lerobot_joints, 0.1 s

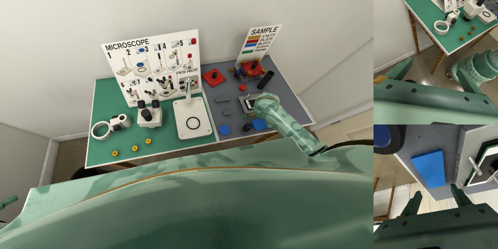R joints -8 39 -10 113 45 -129 -25, 298 -469 51, 0 -61 -80, 100 -1 1, 72. L joints -54 50 51 79 150 -91 107, 201 591 148, 53 -52 -67, -71 -71 -1, 110. Torso joints 388. Base. Camera 107 -11 619, 39 -8 -92, -19 -98 0
{"right_j1.pos": -8.1, "right_j2.pos": 38.8, "right_j3.pos": -9.7, "right_j4.pos": 113.2, "right_j5.pos": 45.5, "right_j6.pos": -129.1, "right_j7.pos": -25.3, "right_grip.pos": 66, "left_j1.pos": -53.7, "left_j2.pos": 50.3, "left_j3.pos": 51.4, "left_j4.pos": 78.8, "left_j5.pos": 149.7, "left_j6.pos": -91.3, "left_j7.pos": 106.7, "left_grip.pos": 100, "t1.pos": 388.2, "forward.pos": 0.0, "left.pos": 0.0, "turn_left.pos": 0.0}

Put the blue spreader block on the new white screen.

{"right_j1.pos": -7.4, "right_j2.pos": 38.9, "right_j3.pos": -11.4, "right_j4.pos": 111.1, "right_j5.pos": 43.9, "right_j6.pos": -126.7, "right_j7.pos": -25.6, "right_grip.pos": 66, "left_j1.pos": -53.7, "left_j2.pos": 50.3, "left_j3.pos": 51.4, "left_j4.pos": 78.9, "left_j5.pos": 149.7, "left_j6.pos": -91.3, "left_j7.pos": 106.8, "left_grip.pos": 100, "t1.pos": 388.2, "forward.pos": 0.0, "left.pos": -0.1, "turn_left.pos": 0.0}
